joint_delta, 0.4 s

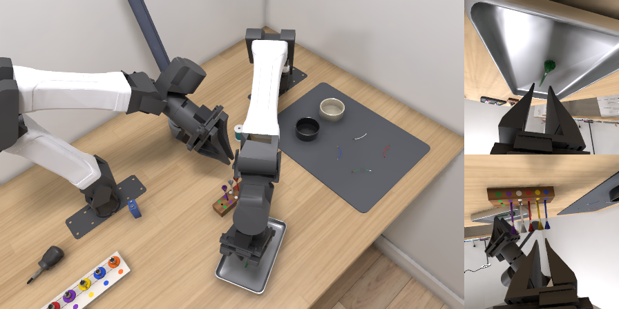R joints 78 -19 138 18 139 38, 231 -36 114, 83 28 -48, -32 95 -2, 14. L joints 50 45 69 32 83 -11, 405 -135 21, 26 -50 -82, 90 44 1, 26. Camera 630 -301 761, -49 35 -80, 65 75 -8

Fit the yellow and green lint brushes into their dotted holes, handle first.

R500500500500500500499 L500503503489500500500
